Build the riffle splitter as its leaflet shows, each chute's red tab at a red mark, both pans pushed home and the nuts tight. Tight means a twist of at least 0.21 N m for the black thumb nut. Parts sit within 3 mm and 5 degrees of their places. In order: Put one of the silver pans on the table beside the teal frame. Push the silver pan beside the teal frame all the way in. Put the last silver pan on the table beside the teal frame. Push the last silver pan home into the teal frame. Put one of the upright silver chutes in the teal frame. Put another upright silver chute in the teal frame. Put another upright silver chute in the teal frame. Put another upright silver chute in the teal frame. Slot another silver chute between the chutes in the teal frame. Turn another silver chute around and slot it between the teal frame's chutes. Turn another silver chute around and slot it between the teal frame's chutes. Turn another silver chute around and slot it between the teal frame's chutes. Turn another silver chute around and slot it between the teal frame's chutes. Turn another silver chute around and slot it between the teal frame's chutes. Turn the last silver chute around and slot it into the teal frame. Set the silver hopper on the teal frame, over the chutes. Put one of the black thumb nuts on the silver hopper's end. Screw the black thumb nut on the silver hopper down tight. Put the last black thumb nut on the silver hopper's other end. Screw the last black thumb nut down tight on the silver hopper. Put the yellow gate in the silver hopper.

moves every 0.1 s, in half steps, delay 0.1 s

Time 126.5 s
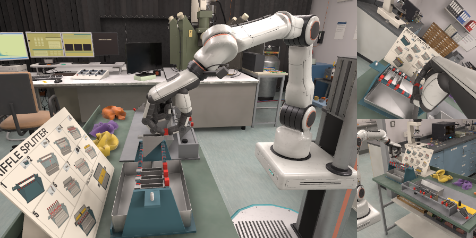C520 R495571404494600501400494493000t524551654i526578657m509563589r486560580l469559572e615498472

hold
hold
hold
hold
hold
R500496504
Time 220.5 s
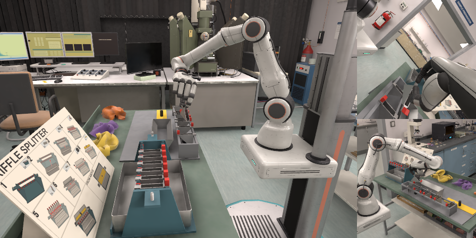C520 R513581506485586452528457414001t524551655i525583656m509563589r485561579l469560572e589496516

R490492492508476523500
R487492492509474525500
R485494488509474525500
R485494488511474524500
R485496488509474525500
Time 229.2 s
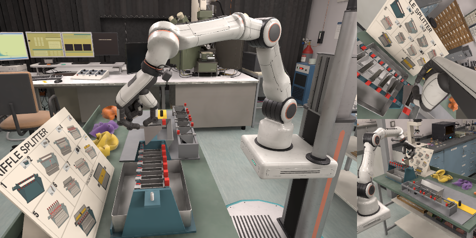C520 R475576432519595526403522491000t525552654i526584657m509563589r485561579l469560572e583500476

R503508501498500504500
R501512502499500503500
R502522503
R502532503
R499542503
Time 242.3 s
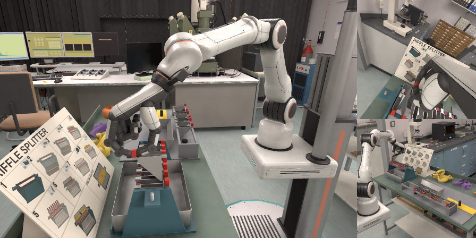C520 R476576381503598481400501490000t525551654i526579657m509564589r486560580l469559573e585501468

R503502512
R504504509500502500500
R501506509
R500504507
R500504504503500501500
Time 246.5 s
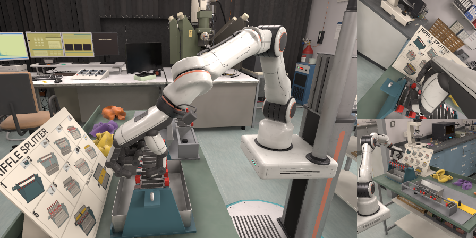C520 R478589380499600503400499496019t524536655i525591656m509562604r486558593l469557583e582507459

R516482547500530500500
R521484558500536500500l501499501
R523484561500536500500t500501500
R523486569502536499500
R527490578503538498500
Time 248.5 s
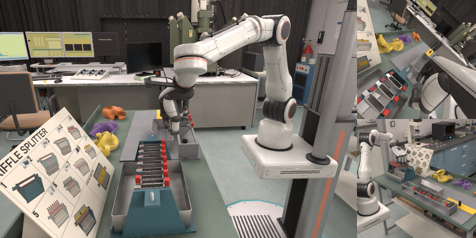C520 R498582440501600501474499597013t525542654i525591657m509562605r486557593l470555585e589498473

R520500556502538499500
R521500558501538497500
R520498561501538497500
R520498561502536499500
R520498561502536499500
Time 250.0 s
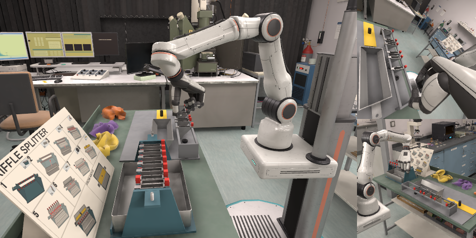C520 R513583484502600499572499570013t525542654i525591657m509562605r486557593l470555585e588495487

R519510552502536499500
R522518564502536499500
R525526572500536500500
R525530567500536500500
R521534558500536500500
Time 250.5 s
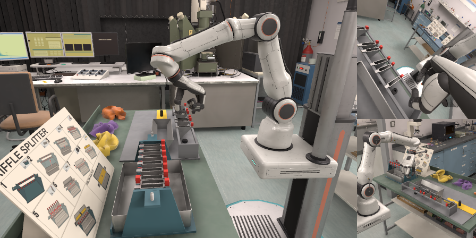C520 R519588500501600499591500541013t525542654i525591657m509562605r486557593l470555585e588494493

R519538555500536500500
R518538550502534499500
R514534541500530500500
R512532530500522500500
R508530519500512500500
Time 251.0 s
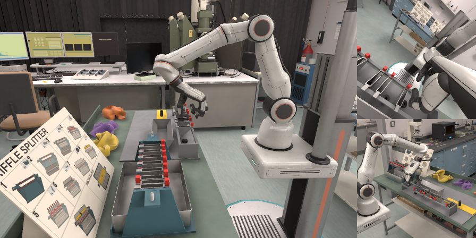C520 R523599513501600498600499510013t525542654i525591657m509562605r486557593l470555585e586495499

R504522509
hold
hold
hold
hold
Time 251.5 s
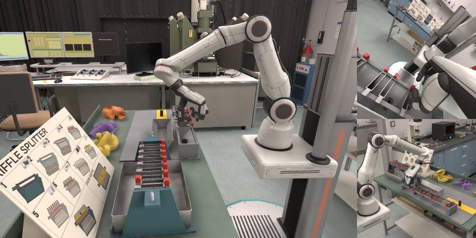C520 R524603515501600498600499507013t525542654i525591657m509562605r486557593l470555585e584496500

hold
hold
R502500499
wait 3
R502512499
R502524499501500502500
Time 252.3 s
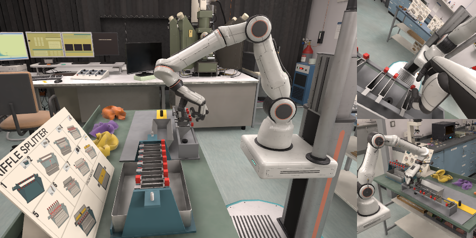C520 R524603515501600499600499507013t525542654i525591657m509562605r486557593l470555585e584496500

R500528500
R500524500
R500514500
hold
R503498501
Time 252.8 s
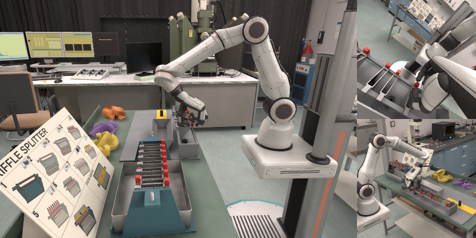C520 R523609514501600499600499507013t525542654i525591657m509562605r486557593l470555585e582497500

Rt500502500i500497500
Rt500504500i500495500
Rt500504500i500495500
Rt500503500i501495500
Rt500502500i501495500
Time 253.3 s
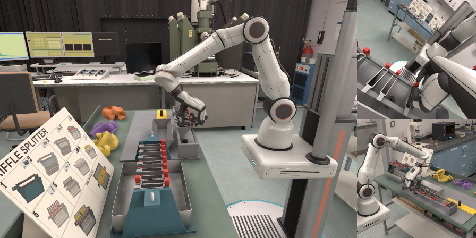C520 R524609514500600499600500507007t525546655i525587657m509562605r486557593l470555585e582497500

Rt500503500i501495500
Rt500503500i500495500
Rt500504500i500495500
Rt500504500i501495500
Rt500501499i500498498
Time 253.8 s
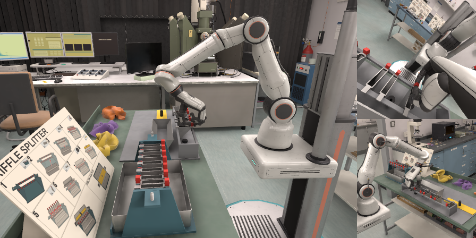C520 R524609514500600499600500507000t525550655i526580657m509562605r486557593l470555585e582497500

Rt501504497i501495496m500500497r500500497l500501497
Rt501507496i501492495m500499495r500500496l501500496
Rt501508496m500500495r500500496l501501496
Rt501508497i502492497m500500495r500500496l501501496
Rm500500495r500500496
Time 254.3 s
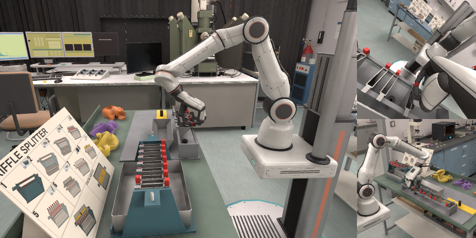C520 R524609514500600499600500507000t525550654i526579656m509561600r486557589l470556580e582497500

Ri501492496m500500496r500501496l500501497
Rm500500496r500501496l500501497
R501496502t501508497m500500496r500501496l500501497
R501482502m500500496r499501496l500501497
R502462499
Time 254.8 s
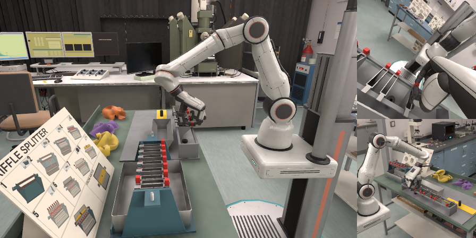C520 R524609515501600499600499507000t525550654i526578656m509561592r486558583l470558575e582497500

R502438499m500502498r499502498l500501498
R502422499
R499422491502492499500
R492428481502484499500m500501499r500502499
R488436467502474499500
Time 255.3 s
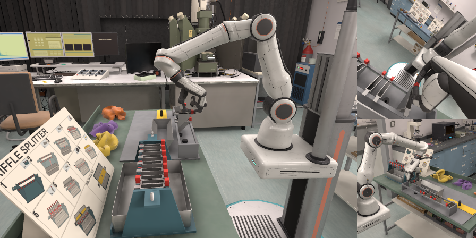C520 R523591513500600499599500511000t525550654i526578656m509563590r485560580l469559573e588494499

R486442459504466500500
R485446455504462500500
R484446453503462501500
R483450452503464501500
R481454448503464501500
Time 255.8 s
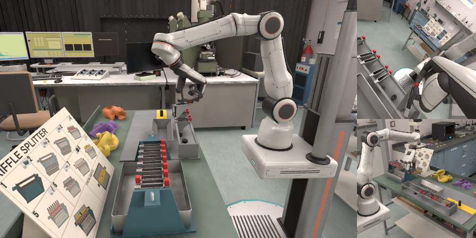C520 R519575502499600501591500542000t525550654i526578656m509564589r486561580l469559572e592493495

R478462440503462501500
R479468438503462501500
R480476444503462501500
R483484456501462502500
R486490459499462503500
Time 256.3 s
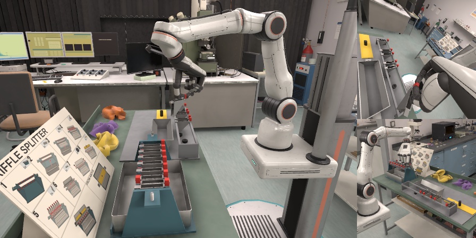C520 R513566487498600504571499571000t525550654i526578656m509564589r486561580l469559572e592493489

R486490459499464503500
R487490458500464504500
R485492455500462504500
R485494455500462504500
R484496453499462503500
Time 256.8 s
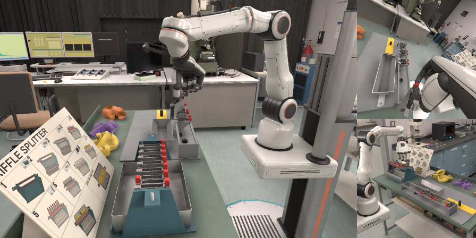C520 R508564475495600503541499591000t525550654i526578656m509564589r486561580l469559572e594493486

R483496452499464503500
R483496452500464504500
R482498450499464506500
R483498452498464504500
R483498452498462504500
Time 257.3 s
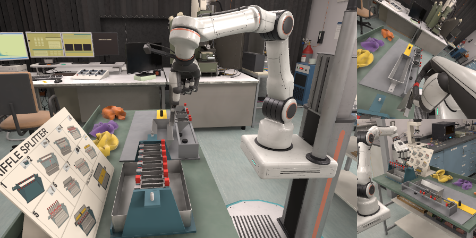C520 R502564461493600502508498600000t525550654i526578656m509564589r486561580l469559572e596493483

R483498452498462504500
R483498452498464504500
R482498450496462505500
R480498451496462505500
R482498450496462505500
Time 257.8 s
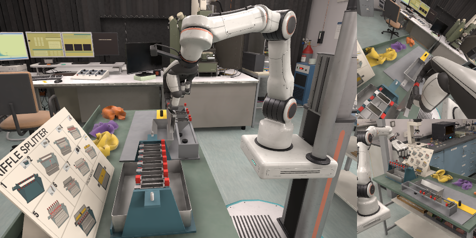C520 R497564446491600499472499596000t525550654i526578656m509564589r486561580l469559572e598493481

R482498450498462504500
R481496453498464504500
R481496455496464505500
R483498456496462505500
R484498458495462503500
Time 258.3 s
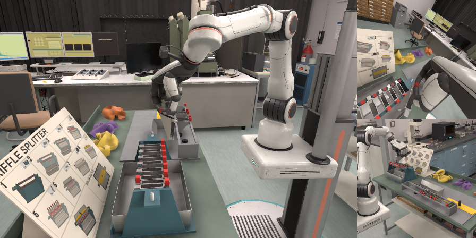C520 R491565432490599495441498580000t525550654i526578656m509564589r486561580l469559572e599493480

R483498459495464503500
R483498459495464503500
R484500460495462503500
R485498462493462504500
R484500465493464504500
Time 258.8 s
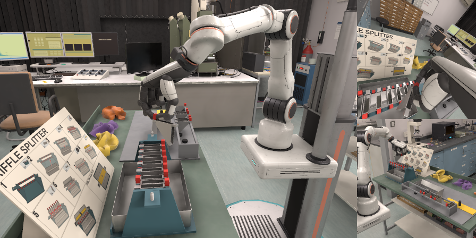C520 R486565420492599490416499555000t525550654i526578656m509564589r486561580l469559572e600493481

R480502451495464503500
R474504438494464502500
R473508436494464502500
R474510441494462502500
R475510447494462502500
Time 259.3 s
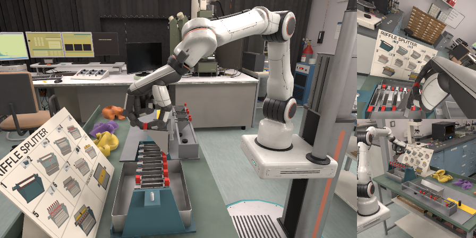C520 R480567404496599485403500523000t525550654i526578656m509564589r486561580l469559572e596494478

R478510452494464502500
R481512460494468502500
R485514469494472502500
R491520482494482502500
R495524492
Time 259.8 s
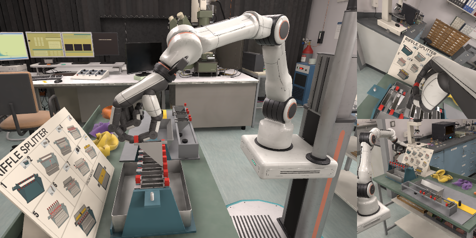C520 R475572391501598482400500492000t525550654i526578656m509564589r486561580l469559572e589497474

R499514498
R502502503
hold
hold
R501498502
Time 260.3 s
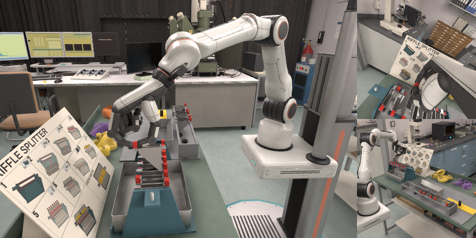C520 R475575391501598480400499491000t525550654i526578656m509564589r486561580l469559572e588498474

hold
R502500503501502502500
R503504505501504502500
R503508505
R503508508502502499500
R501506509
